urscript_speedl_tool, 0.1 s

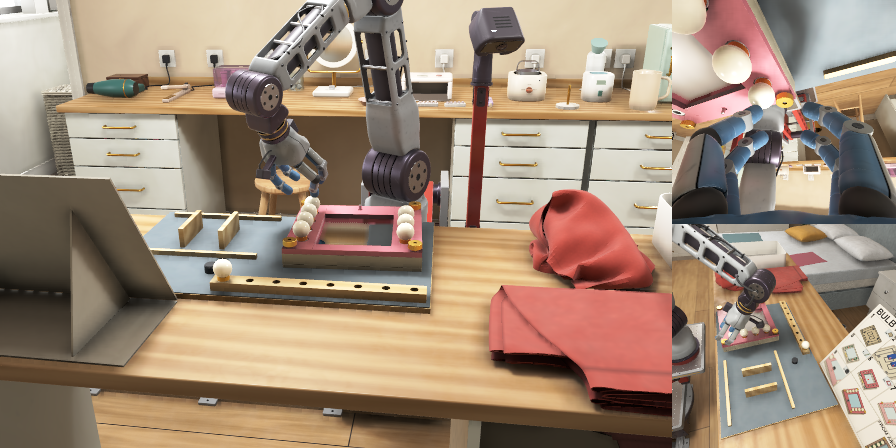R -75 409 1254, 29 83 48, -88 3 48, 43, tips 17 -31 146, 18 28 147, -18 28 147, -18 -28 146. Base. Camera 1314, -1 37 93, 100 2 0

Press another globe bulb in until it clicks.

speedl(in_tool([-0.035, -0.004, -0.067, -0.02, -0.02, -0.05]), a=5)
rq_move(185)
set_thumb([0.007, 0.015, 0.002])
set_index([0.000, 0.000, 0.000])
set_middle([0.000, 0.000, 0.000])
set_ring([0.000, 0.000, 0.000])
set_base([0.000, 0.000, 0.00])
